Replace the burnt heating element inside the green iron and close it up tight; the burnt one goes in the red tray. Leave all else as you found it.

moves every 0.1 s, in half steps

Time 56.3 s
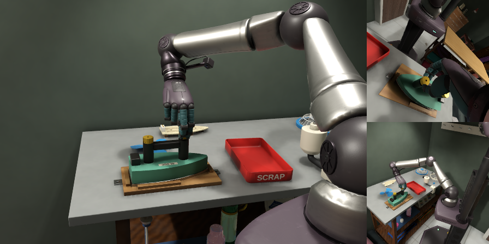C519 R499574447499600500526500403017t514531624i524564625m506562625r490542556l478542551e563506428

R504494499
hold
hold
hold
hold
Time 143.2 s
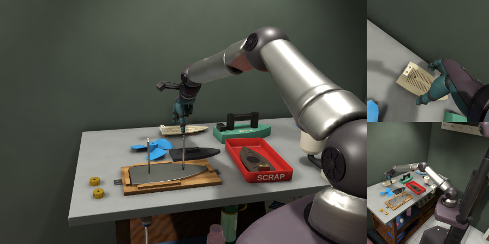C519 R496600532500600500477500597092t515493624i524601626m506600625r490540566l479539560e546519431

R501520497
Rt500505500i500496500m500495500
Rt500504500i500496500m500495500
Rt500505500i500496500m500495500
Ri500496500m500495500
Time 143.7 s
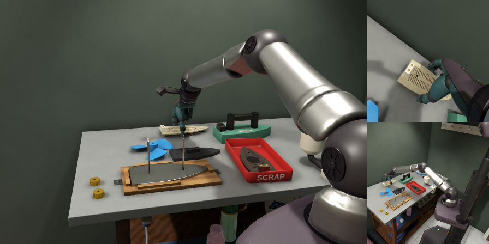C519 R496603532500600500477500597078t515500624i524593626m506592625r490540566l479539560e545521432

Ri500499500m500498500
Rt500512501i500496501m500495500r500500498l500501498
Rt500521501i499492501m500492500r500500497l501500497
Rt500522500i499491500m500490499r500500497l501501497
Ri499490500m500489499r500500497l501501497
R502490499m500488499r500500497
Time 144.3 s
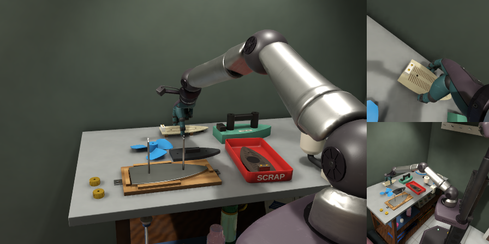C519 R496603532500600500477500597075t515502625i523593625m506592625r490540563l479540557e545521432

R502474499r500500497l500500498
R502448499t501521500m500489499r500500497l500500498
R501422497
R500398492r500501497l500501498
R499380484
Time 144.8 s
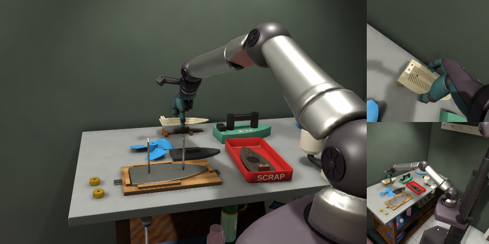C519 R496592531500600500477500597075t515502625i523593625m506591625r490540558l479540553e546515430

R495380464
R493392437r499501499l500501499
R488420407
R486450383499500498500e513394427
R484474369i500490501r500501499l500500499
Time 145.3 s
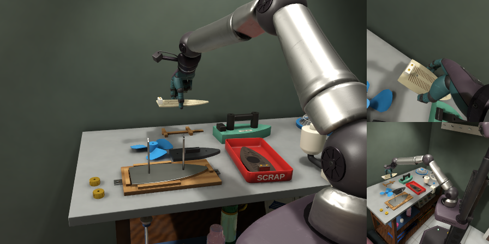C519 R494573518500600500477500597075t515502625i523593625m506591625r490542557l478542552e549496419

R484488361
R483496357
R483498357
R483500357
R483500359
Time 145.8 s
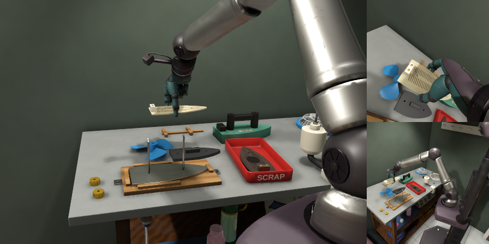C519 R491572490500600501477500597075t515502625i524593626m506591625r490542556l478542551e547479401

R483500359
R483500359
R483498359e498460415
R483498359e504464419
R487500370
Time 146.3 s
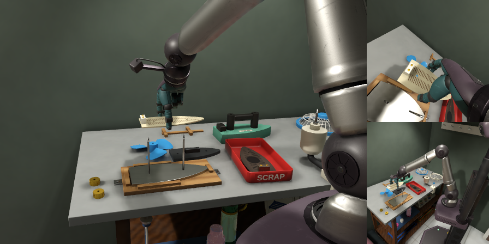C519 R487572461500600500477500597075t515502625i524593626m506591625r490542556l478542551e546469382

R487500385
R489502411
R493506437
R497508463
hold
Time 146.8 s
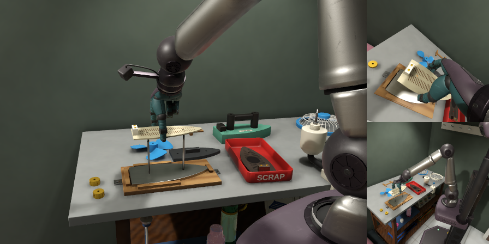C519 R484573444500600500477500597075t515502625i524593626m506591625r490542556l478542551e546466373

hold
hold
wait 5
Rt502521500i499490501r500501500
hold
hold
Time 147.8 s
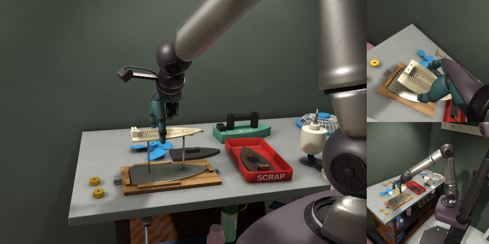C519 R484573443501600500477500597075t516502625i524593626m506591625r490543556l478542551e546466373

hold
hold
R504500499
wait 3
R504500501499498503500
R507500502499496504500
R507502502498496507500
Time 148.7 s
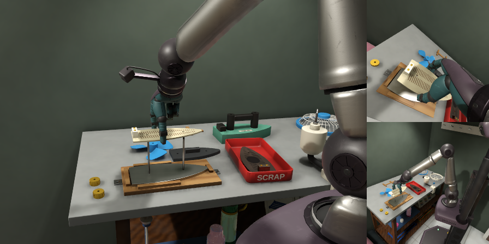C519 R484574443499600500475500597075t516502625i524593626m506591625r490543556l478542551e546466373

R507502502
R504504501t500521499
R502506499499498503500
R502508499
R502510499
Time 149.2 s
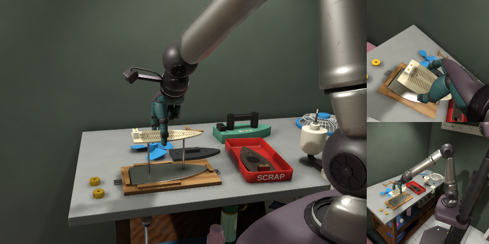C519 R485575443497600498474501597075t516502624i524593626m506591625r490543556l478542551e547466374

R504510499
R502510499
hold
R502502499
hold
hold
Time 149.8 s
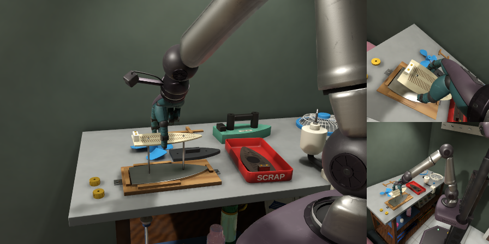C519 R485577443497600498474501597075t516502624i524593626m506591625r490543556l478542551e546466374

R502510499
R502522499
R502538499t499521500
R504550499
R503562497502500499500
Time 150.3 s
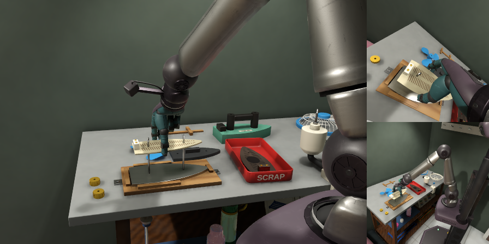C519 R485583444497600498474501597075t515502624i523592626m506591625r490543556l478542551e542467376

R501568497
R501566497
R502560499e445526513
R504548499e457522511
R504536499e465518509
